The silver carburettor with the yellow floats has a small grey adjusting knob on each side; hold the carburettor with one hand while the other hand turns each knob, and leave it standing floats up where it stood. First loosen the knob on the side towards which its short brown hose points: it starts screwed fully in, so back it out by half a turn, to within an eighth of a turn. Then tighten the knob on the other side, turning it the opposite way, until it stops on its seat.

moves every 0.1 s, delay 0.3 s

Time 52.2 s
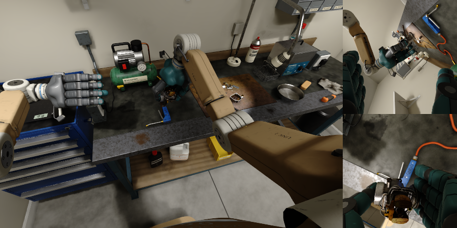C550 R494630393472595511580517558065t500450679i543541684m514541684r486541684l457541684e546596315 L425609374596519522471569566156t500597680i543407684m514407684r486407684l457407684e398577284

R519502503495528501500
R518500504495528502500
R518500504496528502500
R518500503496528502500 L503496494
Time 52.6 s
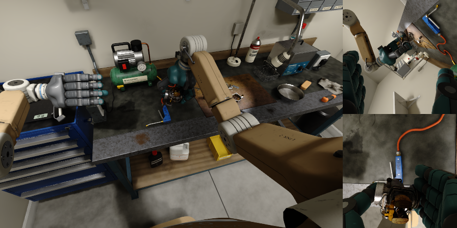C550 R503631396476596514596521518065t500450679i543541684m514541684r486541684l457541684e550598314 L425609374596519522471569566156t500597680i543407684m514407684r486407684l457407684e398577284

R518501502496528502500
R517501503496528503500
R517500503496528503500
R517500503496528503500
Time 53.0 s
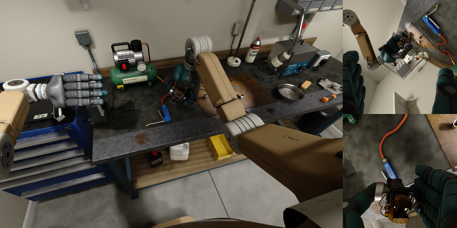C550 R510633398480597517594523476065t500450679i543541684m514541684r486541684l457541684e554598314 L425609373596519522471569566156t500597681i543407684m514407684r486407684l457407684e398578284

R516501503496528503500
R515501503496528503500
R516500503496528504500
R516500503496528504500
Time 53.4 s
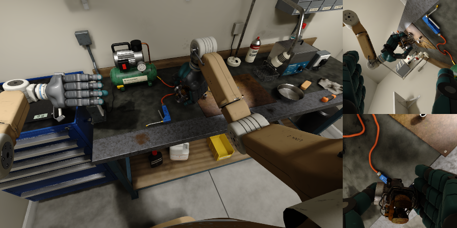C550 R516634400484597519578524442065t500450679i543541684m514541684r486541684l457541684e557598314 L425609373596519522471569566156t500597681i543407684m514407684r486407684l457407684e398578284

R515500503496528504500
R515500503497528503500
R515500503497528503500
R514500502497528504500
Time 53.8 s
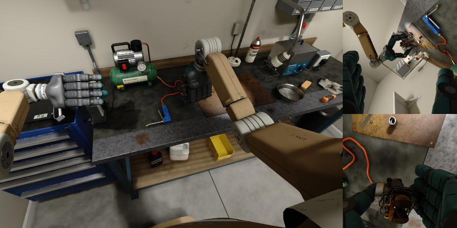C550 R524636402487598518540522411065t500450679i543541684m514541684r486541684l457541684e561597315 L425609373596519522471569566156t500597681i543407684m514407684r486407684l457407684e398578284

R514500502497528504500
R515500502497528504500
R515500502497528504500
R514500502497528504500
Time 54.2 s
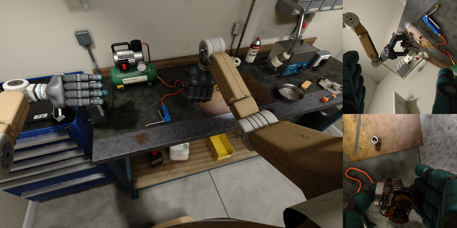C550 R529637403490598518504519402065t500450679i543541684m514541684r486541684l457541684e563596315 L425609373596519522471569566156t500597681i543407684m514407684r486407684l457407684e398578284

R513500503498528504500
R513500503498529504500
R513500502498528504500
R514500502497528504500
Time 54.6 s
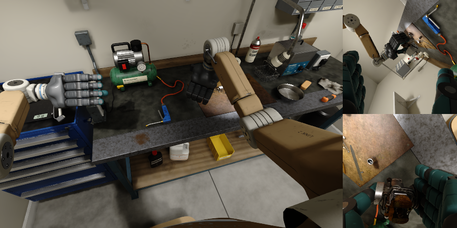C550 R536638405493598517457512410065t500450679i543541684m514541684r486541684l457541684e566595316 L425609373596519522471569566156t500597681i543407684m514407684r486407684l457407684e398578284

R514500501497528504500
R514500502498528504500
R514501501498528504500
R514500501498528504500
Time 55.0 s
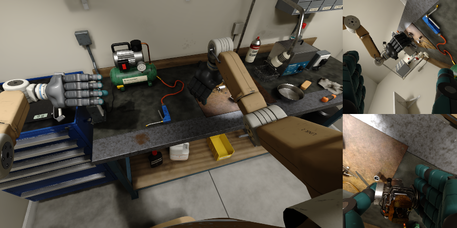C550 R541640407494599515426506432065t500450679i543541684m514541684r486541684l457541684e568593318 L425609373596519522471569566156t500597681i543407684m514407684r486407684l457407684e398578284

R513500502498529504500
R513501502498528504500
R513501501498528504500
R514500501498528504500
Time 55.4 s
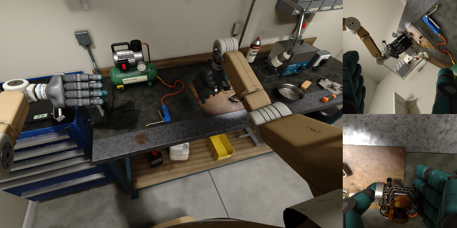C550 R547641408495599514405499469065t500450679i543541684m514541684r486541684l457541684e571591319 L425609373596519522471569566156t500597681i543407684m514407684r486407684l457407684e398578284

R513500502498528504500
R513501501498528504500
R514502501498529504500
R514503501498528504500
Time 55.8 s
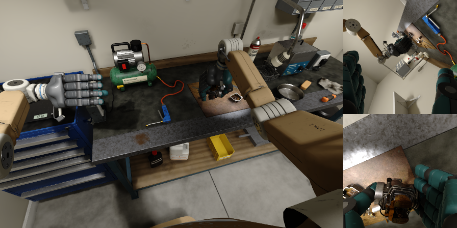C550 R554643410494599512402493517065t500450679i543541684m514541684r486541684l457541684e573589320 L425609373596519522471569566156t500597681i543407684m514407684r486407684l457407684e398578284

R514503501498528505500
R514504501499528504500
R516506502499528504500
R515509501499526505500
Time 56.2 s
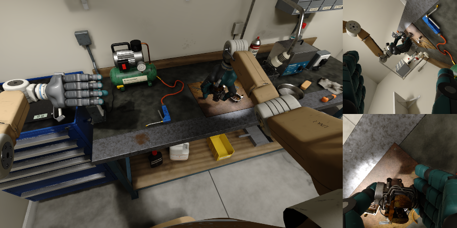C550 R560646412493599510418489557065t500450679i543541684m514541684r486541684l457541684e575586321 L425609373596519522471569566156t500596681i543407684m514407684r486407684l457407684e398578284

R514511502500521504500
R511512501501514502500
R506511500
R501509497501502500500
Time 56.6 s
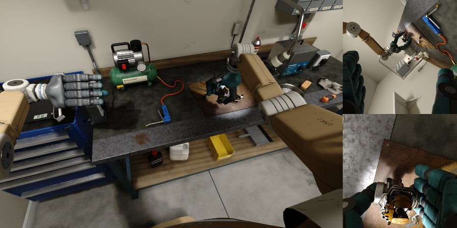C550 R566651414490599510448486585065t500450679i543541684m514541684r486541684l457541684e578584322 L425609373596519522471569566156t500597681i543407684m514407684r486407684l457407684e398578284

R498503497
hold
hold
hold
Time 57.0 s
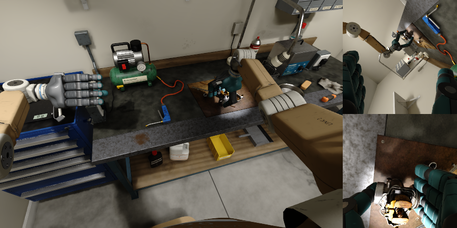C550 R569657414490599512457485589065t500450679i543541684m514541684r486541684l457541684e577584322 L425609373596519522471569566156t500596681i543407684m514407684r486407684l457407684e397578284

R500500496
R500502497
R499502497
R499500497
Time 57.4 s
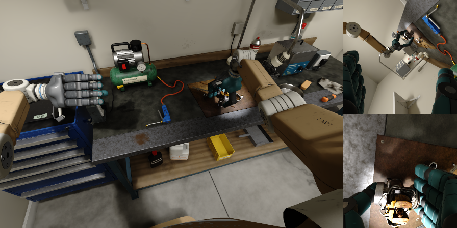C550 R569657415490599512457485589065t500450679i543541684m514541684r486541684l457541684e577584322 L425609373596519522471569566156t500597681i543407684m514407684r486407684l457407684e397578284

hold
R499498496
hold
hold
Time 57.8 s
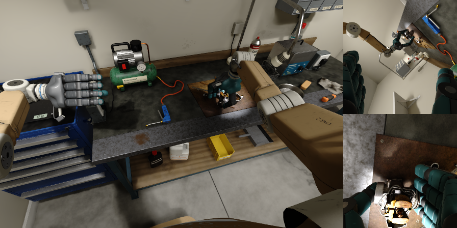C550 R569659415490599512457485589065t500450679i543541684m514541684r486541684l457541684e577584322 L425609373596519522471569566156t500597681i543407684m514407684r486407684l457407684e398578284

hold
hold
L500497493
hold
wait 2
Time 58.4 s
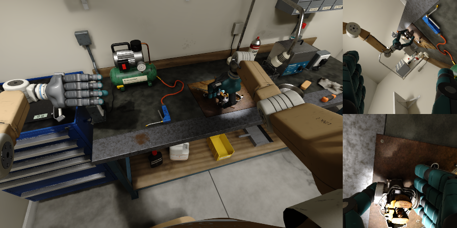C550 R569659415490599512457485589065t500450679i543541684m514541684r486541684l457541684e576584323 L425609373596519522471569566156t500596681i543407684m514407684r486407684l457407684e398578284

R499499496t500511499i500494499m500494499r500494499l500494499
Rt500501500i500499500m500499500r500499500l500499500
Rt500499500i500501500m500501500r500501500l500501500
Rt500498500i500501500m500501500r500501500l500501500
R500499497t500498500i500502500m500502500r500502500l500502500
Rt500497500i500502500m500502500r500502500l500502500
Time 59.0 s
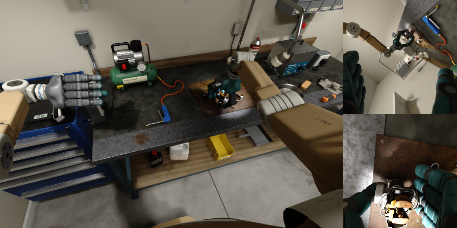C550 R569659415490599512457485589066t500449679i543541684m514541684r486541684l457541684e577584323 L425609373596519522471569566156t500596681i543407684m514407684r486407684l457407684e397578284

Rt500491501i500510500m500512500r500512500l500510500
Rt500484501i500515500m500518499r500518499l500515500
Rt500478501i500519500m500524499r500524499l500519500
Rt500481501i500516500r500521499l500516500
R499496497500500500500t500491500m500510500r500511500
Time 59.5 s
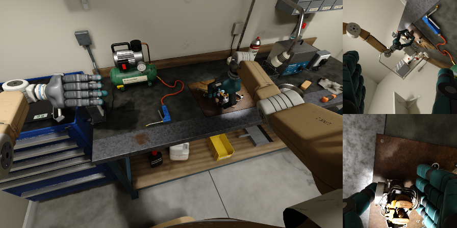C550 R569659415490599512457485589074t500446679i543546684m514546684r486546684l457546684e576584323 L425609373596519522471569566156t500596681i543407684m514407684r486407684l457407684e397578284

Rt500499500r500504500
R499495497
R499492497
R499485497
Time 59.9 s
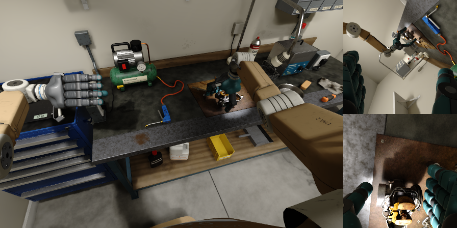C550 R569659415490599512457485589113t500428681i543566684m514566684r486566684l457566684e576584323 L425609373596519522471569566156t500596681i543407684m514407684r486407684l457407684e397578284

R500475497
R500465497
R500457498
R499453498
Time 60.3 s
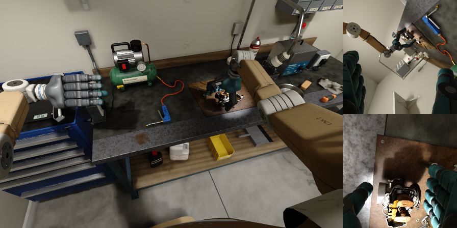C550 R569658415490599512457485589114t500428680i543568684m514568684r486568684l457568684e577584322 L425609373596519522471569566156t500596681i543407684m514407684r486407684l457407684e397578284

R499452498
R499458498
R499467499
R499479498
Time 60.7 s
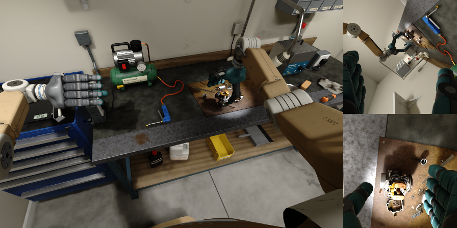C550 R569643415490599512456485589114t500429680i543568684m514568684r486568684l457568684e581582322 L425609373596519522471569566156t500596681i543407684m514407684r486407684l457407684e397578284

R499489498
R500496498500501500500
hold
hold
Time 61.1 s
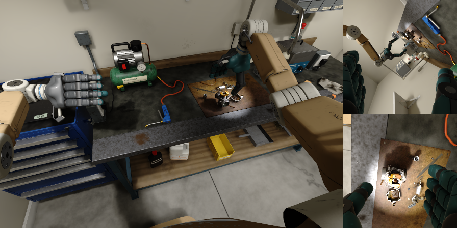C550 R569627415490599512456485589114t500429680i543568684m514568684r486568684l457568684e583578324 L425609373596519522471569566156t500596681i543407684m514407684r486407684l457407684e397578284

hold
hold
R497497497
hold
hold
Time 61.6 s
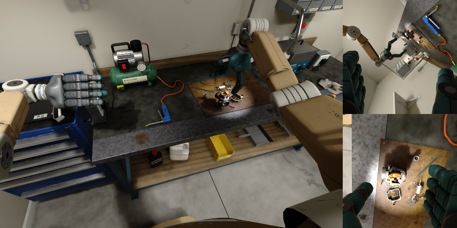C550 R569627415490599512457485589114t500429680i543568684m514568684r486568684l457568684e583577324 L425609373596519522471569566156t500596681i543407684m514407684r486407684l457407684e397578284

hold
hold
hold
hold
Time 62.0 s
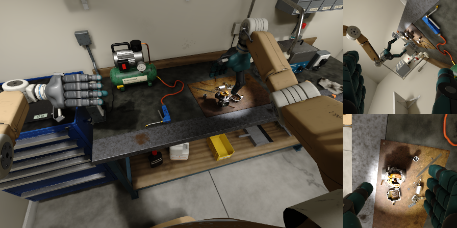C550 R568626415490599512457485589114t500429680i543568684m514568684r486568684l457568684e583577324 L425609373596519522471569566156t500596681i543407684m514407684r486407684l457407684e397578284

hold
hold
hold
hold
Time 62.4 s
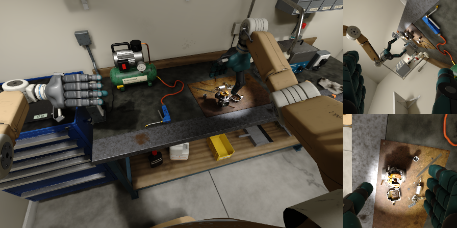C550 R568627415490599512457485589114t500429680i543568684m514568684r486568684l457568684e583577324 L425609373596519522471569566156t500596681i543407684m514407684r486407684l457407684e397578284

hold
hold
hold
hold
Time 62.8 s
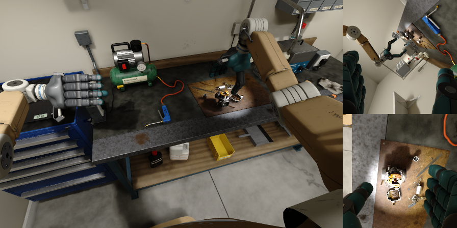C550 R568626415490599512457485589114t500429680i543568684m514568684r486568684l457568684e583577324 L425609373596519522471569566156t500596681i543407684m514407684r486407684l457407684e397578284

hold
hold
hold
hold
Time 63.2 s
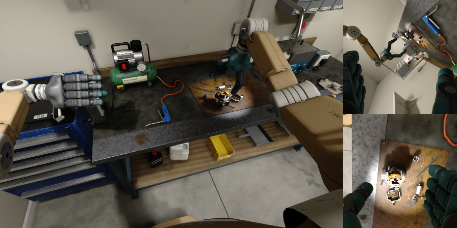C550 R568626415490599512457485589114t500429680i543568684m514568684r486568684l457568684e583577324 L425609373596519522471569566156t500596681i543407684m514407684r486407684l457407684e397578284

done
